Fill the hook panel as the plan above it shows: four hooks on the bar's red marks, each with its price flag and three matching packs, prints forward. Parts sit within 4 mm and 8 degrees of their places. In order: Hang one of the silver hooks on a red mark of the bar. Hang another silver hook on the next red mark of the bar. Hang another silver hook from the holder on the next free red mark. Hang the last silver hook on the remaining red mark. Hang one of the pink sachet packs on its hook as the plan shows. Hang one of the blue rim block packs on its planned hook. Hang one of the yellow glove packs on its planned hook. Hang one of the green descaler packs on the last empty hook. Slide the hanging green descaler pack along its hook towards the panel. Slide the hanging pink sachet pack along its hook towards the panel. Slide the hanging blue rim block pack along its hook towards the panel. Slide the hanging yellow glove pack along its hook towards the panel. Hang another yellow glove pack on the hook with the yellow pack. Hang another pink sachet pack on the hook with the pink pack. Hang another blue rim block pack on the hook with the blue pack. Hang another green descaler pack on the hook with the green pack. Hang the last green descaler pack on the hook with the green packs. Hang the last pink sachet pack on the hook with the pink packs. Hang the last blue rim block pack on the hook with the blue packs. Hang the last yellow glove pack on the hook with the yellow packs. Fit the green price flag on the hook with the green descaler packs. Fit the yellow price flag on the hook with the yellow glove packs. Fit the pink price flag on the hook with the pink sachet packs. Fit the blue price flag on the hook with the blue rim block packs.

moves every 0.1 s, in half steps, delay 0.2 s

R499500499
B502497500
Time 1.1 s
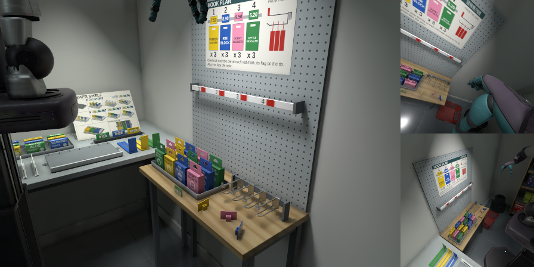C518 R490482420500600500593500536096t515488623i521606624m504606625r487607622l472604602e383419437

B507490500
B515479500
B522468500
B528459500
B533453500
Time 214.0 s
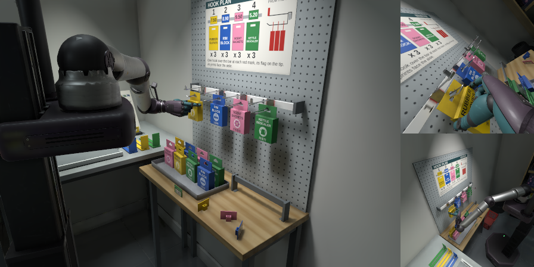C518 R494564565584504554554500416056t515498625i515594626m507543565r490541558l479540553e445519487

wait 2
R503494497m500501499r500502499l500501499
R507490498500500503500
R517490505
R526490513
R532494518500500500500
R531496520
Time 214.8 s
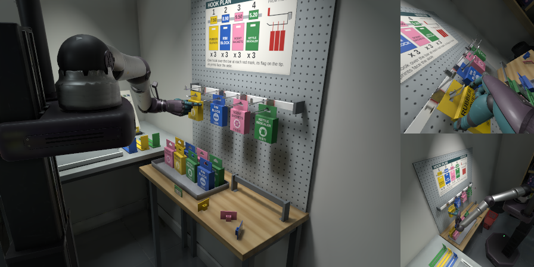C518 R495564566584505554554500416057t514498625i515594626m507545562r490543556l478542551e446518487

R521498513
R512498505
R504498498
hold
hold
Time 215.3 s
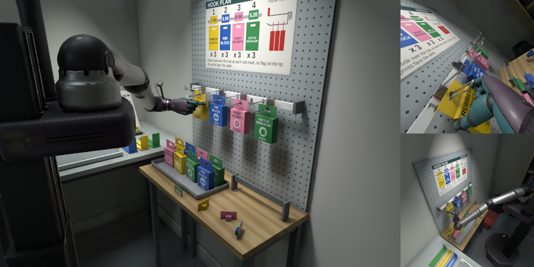C518 R500563570584505554554500416057t514498625i515594626m507545562r490543556l478542551e444527486

hold
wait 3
R498496493
hold
hold
hold
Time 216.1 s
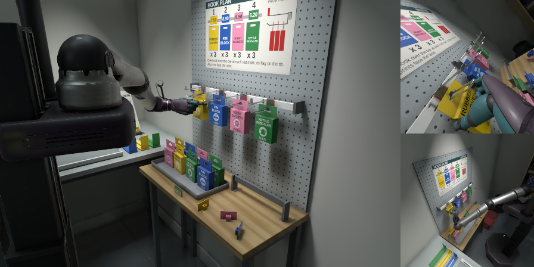C518 R500564570584505554554500416057t514498625i515594626m507545562r490543556l478542551e444527486

R500496494
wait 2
Rt501504501i500496501
Rt499500500i500499500
Rt500498500i500502500
Rt500496499i500503500
Rt501495499i500507499m500499503r500499502l500499501
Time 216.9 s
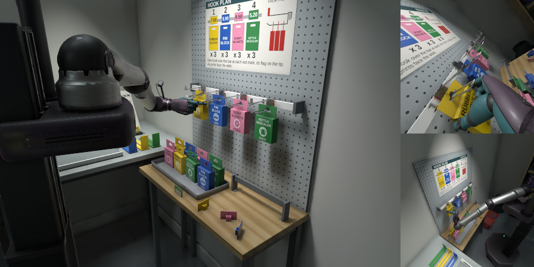C518 R501563570584505554554500416059t514496625i515595626m507545562r490543556l478542551e444527486

Rt501493498i501508498m500499506r500496504l501497503
Rr500499505l501498505
Rm500500506r500499503
Rm500500506r500501505l500500502
Rl500501503
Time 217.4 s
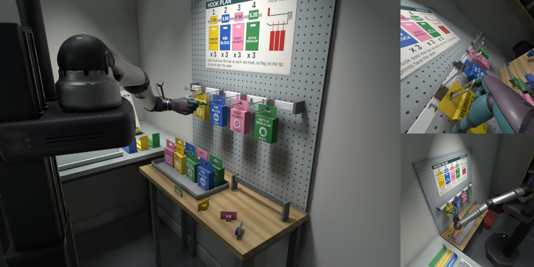C518 R501563570584505554554500416070t515489623i515604624m507544567r490540559l478539554e444527486

Rm500500504
Rr500500502l500500503
hold
Rr500499501
Rr500499501
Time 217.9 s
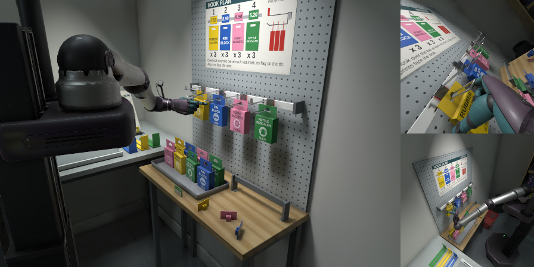C518 R501563570584505554554500416072t515488623i516604624m507544574r490541565l478540558e444527486

Rl501500501
hold
hold
hold
hold
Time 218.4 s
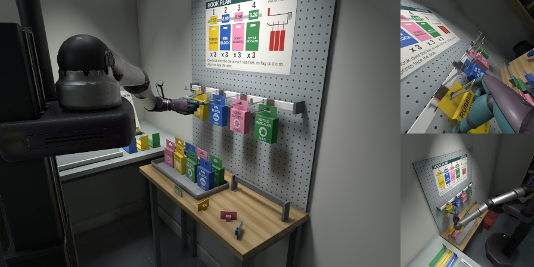C518 R501563570584505554554500416072t515488623i516604624m507544574r490540566l479539560e444527486

hold
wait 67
R498496496506500503500t500502501i499499500
R498494496512498505500
R500496497516498509500
R500496500518498510500
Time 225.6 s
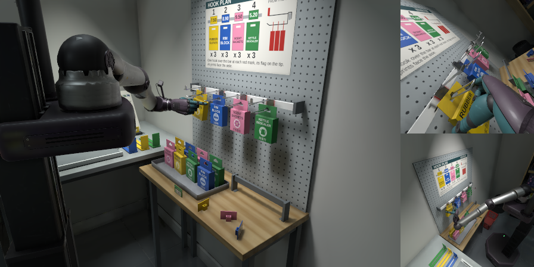C518 R500563570584504554554503416069t515489623i515601625m507544574r490540566l479539560e445526486

R499498501518498510500i500503499
R499500501516498509500
R499498499513498506500
R500498497
hold
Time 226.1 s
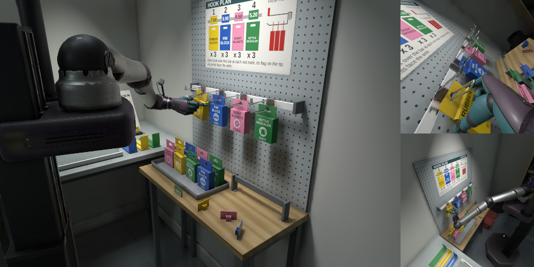C518 R501563571583503556555516418068t515490624i515601625m507544574r490540566l479539560e447521486

hold
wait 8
Rt500507501i500491500
hold
Rt500507501i500495500
Rt500501500i500502500
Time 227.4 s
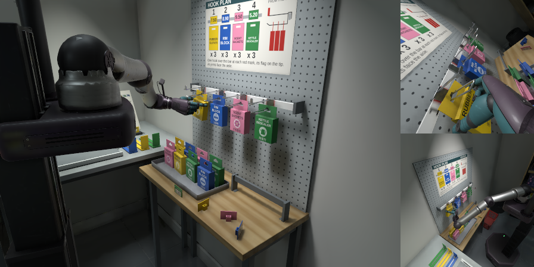C518 R501564571583503556555517418059t515495625i515594626m507544574r490540566l479539560e447521487

Rt500504501i501497501m500500499l500500499
Rt500508501i501491501m500500497r500500497l500500497
Rt500510501i500489501
Rt500510501m500500497r500500497l501500497
Rt500510501i500491501m500500497r500500497l501501498
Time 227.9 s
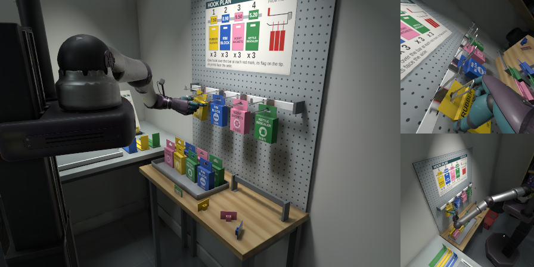C518 R501564571583503556555517418056t515497625i515593626m507544572r490540564l479539557e447521487

Rm500500497l501501498
Rm500500497r500500497l500500498
Rm500500497r500500497l500500498
hold
R498496493499500499500i500490501m500500497r500501497l500501498
R498492490494498495500
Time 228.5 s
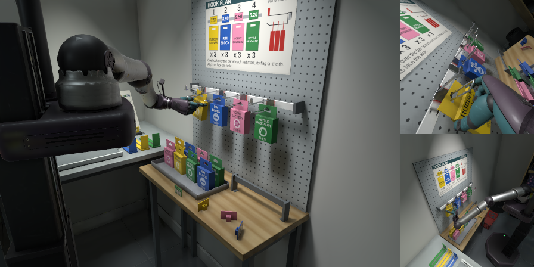C518 R501564571582503556555517418056t515498625i515593626m507544568r490540560l479540554e447521487

R498488490491498492500m500500497l500501498
R498488490488498489500
R497488492488498489500t501509501m500501498r499501499l500501499
R497492492488498489500
R497492492488498489500
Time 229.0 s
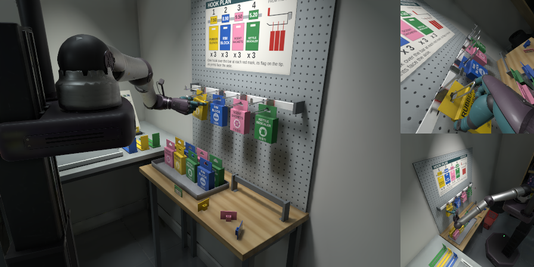C518 R501563570582503557556512418056t515498625i515593626m507544564r490541557l478541552e448519487

R500492492487498488500r500502499
R498496493490498491500
R498502493
hold
R497502495499500499500
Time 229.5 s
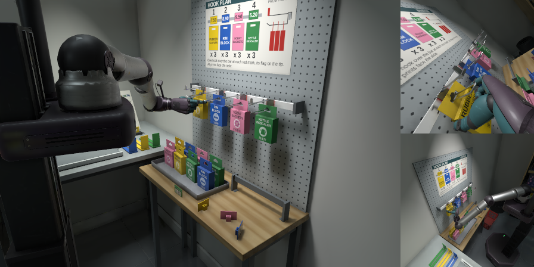C518 R500562570581502558558500419056t515498625i514593626m507545563r490543556l478542551e448519487

hold
hold
hold
hold
hold
hold
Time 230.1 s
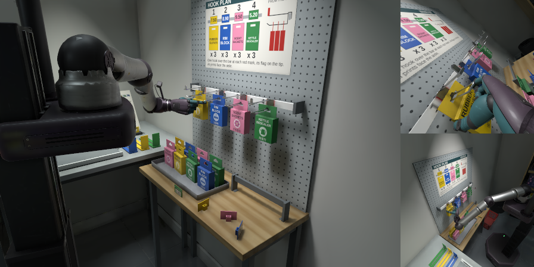C518 R500562569581502558558499419056t515498625i514593626m507545563r490543556l478542551e447520487

hold
hold
R498494496
R498492496501500499500
R498494496
R498498496
R498500496
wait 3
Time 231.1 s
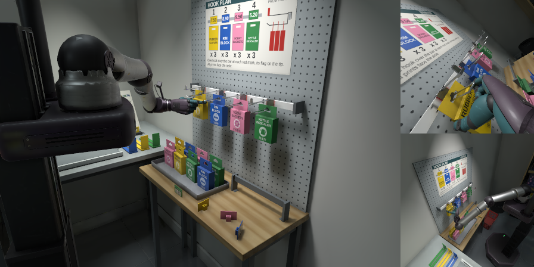C518 R500562569581501558558499419056t515498625i514593626m507545563r490543556l478542551e447521487

R498494496
R498492496
R498494496
R500500494
hold
hold
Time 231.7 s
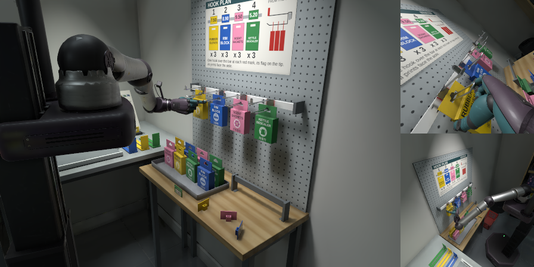C518 R500562569581501558558499419056t515498625i514593626m507545563r490543556l478542551e447520487

hold
R498498496
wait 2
R498494496
R498492496
R498494496
R500498497
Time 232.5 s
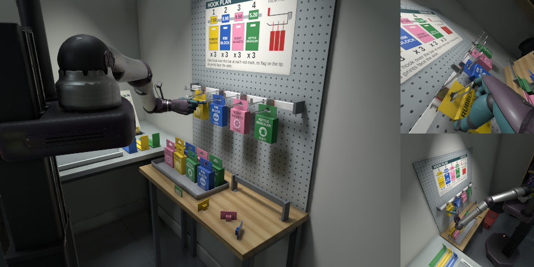C518 R500562569581501558558499419056t515498625i514593626m507545563r490543556l478542551e447520487

hold
R498500496
hold
hold
hold
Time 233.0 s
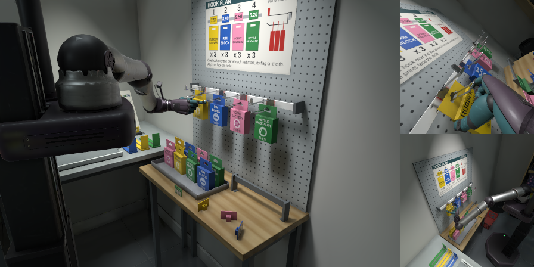C518 R500562570581501558558499419056t515498625i514593626m507545563r490543556l478542551e447521487

R500500497
R501502499t499509501i501491501
hold
hold
hold
hold
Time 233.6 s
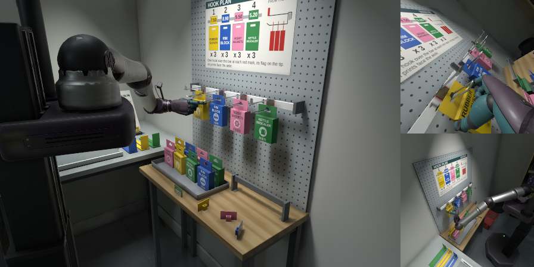C518 R500563570581501558558499419056t514498625i515593626m507545563r490543556l478542551e447522486

Rt500507501i500493501
Rt500502500i500498500
Rt500499500i500501500
Rt500497500i500503500
Ri500503500
Rt500492498i500507499m500499505r500498504l501498503
Ri501507499m500499506l500499503
Ri501507498m500500506r500498507l501498505
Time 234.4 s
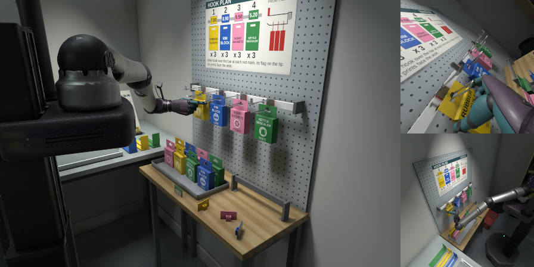C518 R500563570581501558558499419061t514495625i515597626m507545563r490543556l478542551e447523486

Rt501497500i500504499m500500506r500500504l500499503
Rm500500505r500500503l500500502
Rm500499504r500500502l500500502
Rr500500502
Rm500500501r500500502
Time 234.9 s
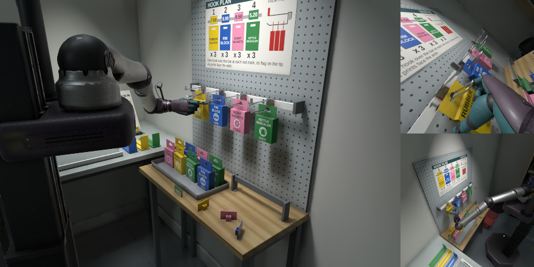C518 R500563570581501558558499419072t515488623i515605624m507544573r490541563l478540557e447523486

R491498489r500500502l500500501
R475498477l500500501
R454496461r500499501
R436496448
R424496440501502499500l501499501e486442506
R417498437e478448504
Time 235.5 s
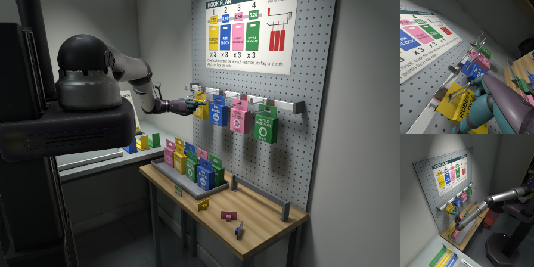C518 R497563568581501558558498419072t515488623i515605624m507544574r490541566l478540559e447518487

R426498445
R451496462
hold
R492498491500500500500
hold
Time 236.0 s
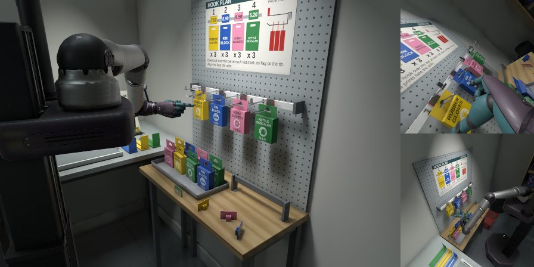C518 R484563557582500558558498419072t515488623i515605624m507544574r490540566l479539560e445508488

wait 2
Rm500500501
Ri502500500m499501508
Ri505500500m498507529
Ri507501500m499534547
Ri507503499m500554541
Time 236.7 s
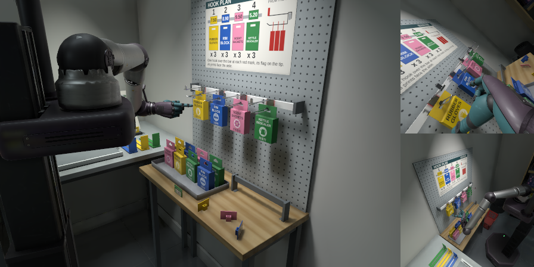C518 R483563557582501558558498419072t515488623i516604624m506544579r490540566l479539560e445507488

Ri504504499m501550522
hold
Rm501515500
hold
hold
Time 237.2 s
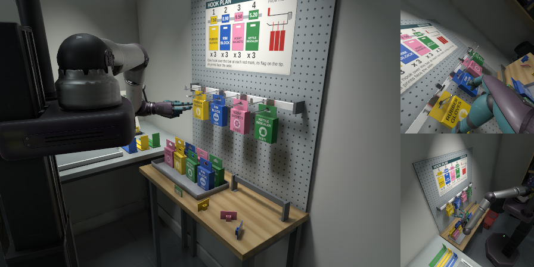C518 R483563557582501558558498419096t515488623i523605625m506599625r490540566l479539560e445507488

Rm500502500
hold
R493498493497500500500t500516501i500489501m500489500
R482500484494496500500t500517501i500488501m500488500
R472504475487490502500t500515501i500487501m500488500
R471510469479484505500t500512500i500489500m500488500
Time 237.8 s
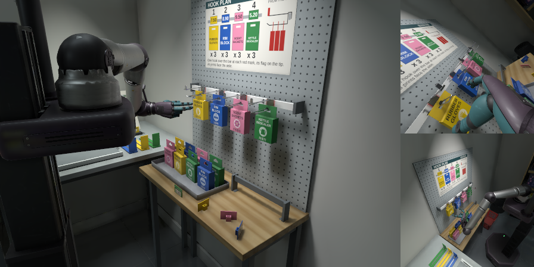C518 R482563556581501558558498419090t515495624i523599626m506601625r490540566l479539560e445507488

R477514469471478506500t500515500i500489500m500488500
R483520471465474506500t500514500i500490500m500488500
R490526475462470506500t500512500i500489500m500488500
R496528480462470506500t500509500i500488500m500488500
R500532482462470506500t500508500i500488500m500488500
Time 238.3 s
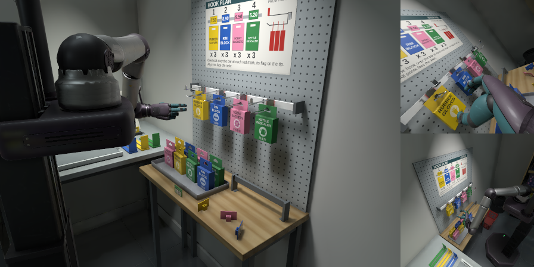C518 R477567551572516568570485430047t515519624i523581626m506580625r490540566l479539560e447497487

R502532483461470508500t500509500i500487500m500488500
R502534486461470508500t500499500i500498500m500499500
R505534486461470508500t500505499i500496499m500497499r500500499l500500499
R506534487461468508500t500504500i500496500m500495500r500501500l500501500
R505534488461468508500t500504500i500494500m500495500r500500501l500501500
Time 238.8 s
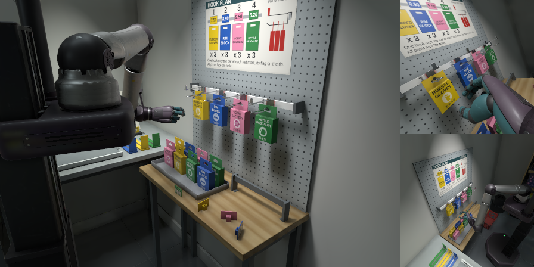C518 R477574549557536574582474449027t515526625i523567626m506568626r490540566l479539560e450492486

R505534488461468508500t500503500m500496500r500500501l500500501
R505534488461470508500t500504499i500497499m500498499r500500499l500499500
R507534490461470508500t500501500i500499500m500499500r500500499
R507534490461470508500t500503499i500498499m500498499l500500499
R507534490461468508500t500506498i500497499m500497499r500500498l501501498
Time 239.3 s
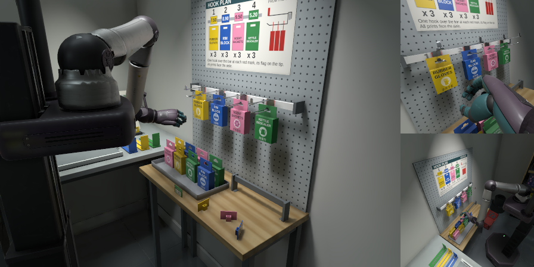C518 R478582547539558572592468476015t515532624i523561625m506563625r490540566l479539560e455486484

R507534493461468508500t500499500i500501500m500500501r500500501l501500500
R505534491461468508500m500501501r500500501l500500501
R507534493461468508500
R507534493462468506500
R507538493462470506500
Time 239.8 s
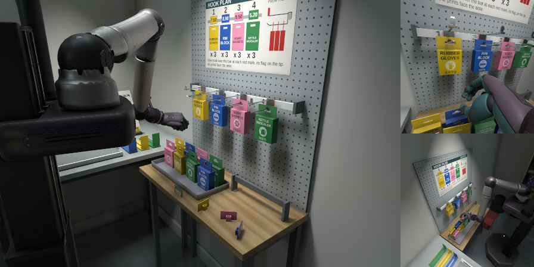C518 R479591546520579558595471507015t515532624i523562625m506562625r490540566l479539559e462480481

R505540494462470506500
R504542496461468508500
R507544498461470508500
R508548500464470508500
R508550500469476505500
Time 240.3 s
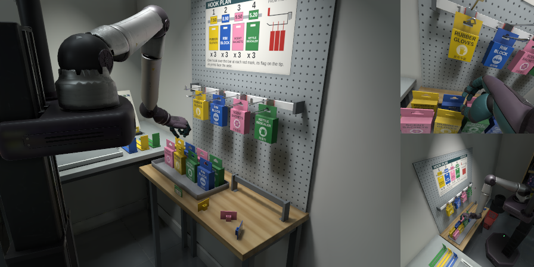C518 R479599545507591540593479531016t515532624i523562625m506562625r490540566l478539560e465478480

R507550501478482504500
R506544500
R504528498493494502500
R501512499
hold
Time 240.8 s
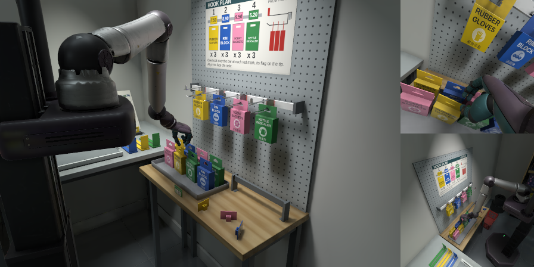C518 R481609545500597524588489546016t515532624i523562625m506562625r490540566l478539560e467482480

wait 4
R499498499
hold
hold
R500512500
R500526500
R500536500
R499536499
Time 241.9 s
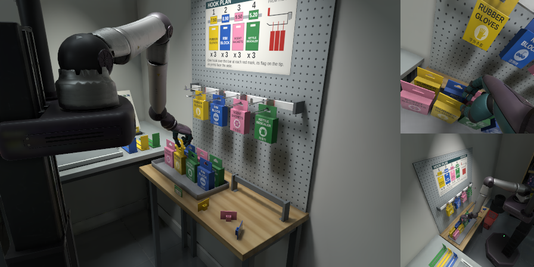C518 R481610545499597523588490547016t515532624i523562625m506562625r490540566l478539560e468484480

hold
R498512496
hold
hold
hold
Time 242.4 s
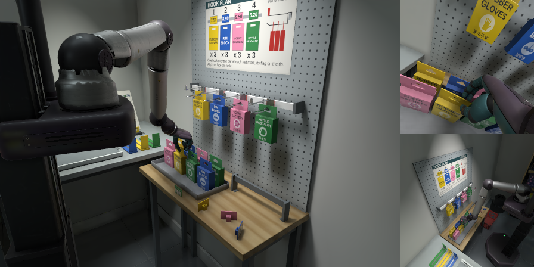C518 R481616545499597523588490547016t515532624i523562625m506562625r490540566l478539560e468489482

Rt500504501i500495500m500495500
hold
Rt500504500i500495500m500495500
Rt500506500i500495500m500494500
Rt500506500i500495500m500495500
Ri500495500m500494500
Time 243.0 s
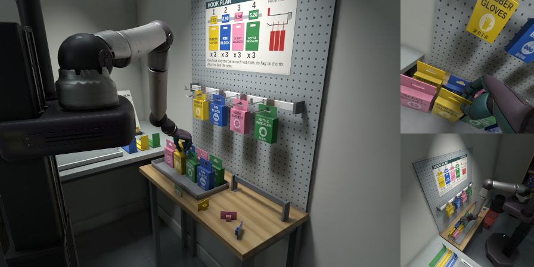C518 R481617545499597523588490547007t515535625i523557625m506557626r490540566l478539560e468490482

Rt500504500m500498500
Rt500508497i499497499m500496498r500500499l501500499
Rt501516493i498494497m499493495r500500497l501500497
R499496499t502521491i498491496m499490494
R497490497t502519492i498491496r500500497
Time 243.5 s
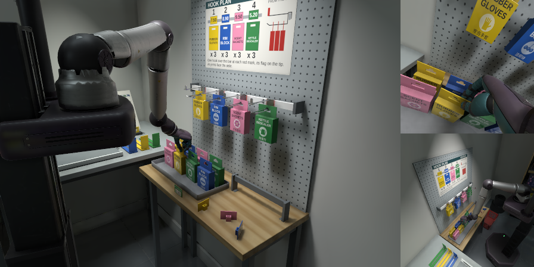C518 R481616545499597523588490547000t515540625i524553626m506553626r490540566l479539559e468490482

R491476492t502519492i498490496m499490495r500500497l501500497
R482462481503500500500
R466448469503498500500r500500497
R454436456r500500497l500500498
R449418455501496501500
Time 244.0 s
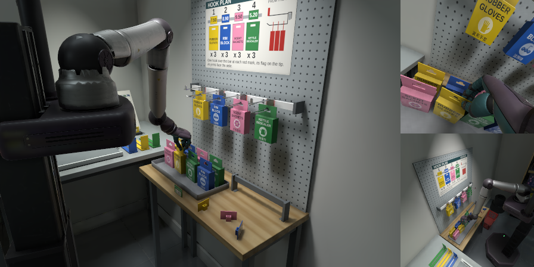C518 R479613544499597523588489547000t515541624i524553625m505552625r490540561l479539555e467485481

R454398459501496501500
R470380470501494501500r500501498l500501498
R485366484501494501500
R504358498501492501500
R515356511503494503500r499501499l500501499
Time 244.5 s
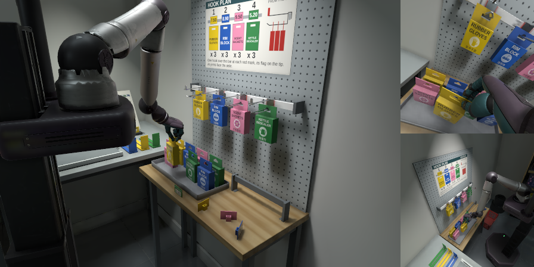C518 R471598537498597525587489549000t515541624i524553625m505552625r491540558l479539553e465470476

R527356521503494503500
R531360528503494503500
R537370533501492501500r500502499l500501500
R540384536501494501500
R542406540501494501500
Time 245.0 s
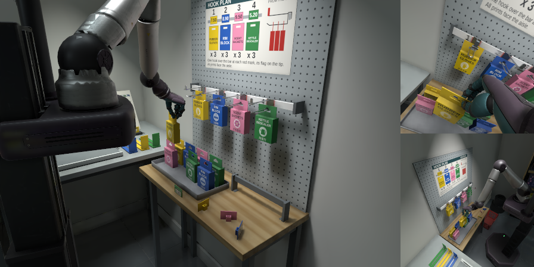C518 R475568540496596526584489553000t515541624i524553625m505552625r490541557l478541551e463446460

R541428542
R542450540501496501500
R542468535
R530482524
hold
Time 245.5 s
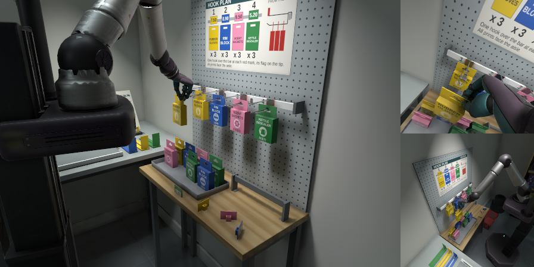C518 R483552548494596526582490556000t515541624i524553625m505552625r490543556l478542551e465442455

Ri497489495
hold
hold
R504498498501496499500
R507498501501494499500
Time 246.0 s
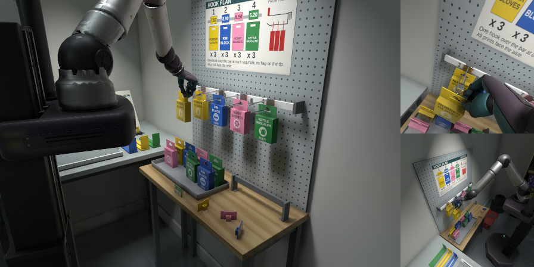C518 R486550551494596526582490556000t515541624i523552625m505552625r490543556l478542551e466443455

R511498502501490499500
R513500504501490499500
R519500509
R523500513
R525500517
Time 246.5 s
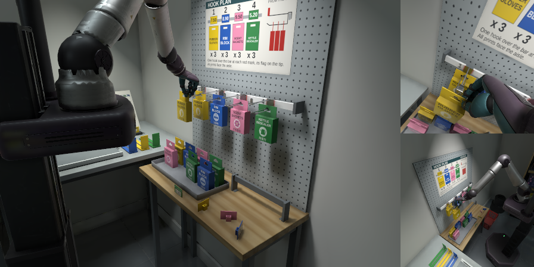C518 R488551552493596527579489560000t515541624i522552625m505552625r490543556l478542551e467444455

R527502518
R527502518
R528500517
R528498517
R527498518t501519492m501492496
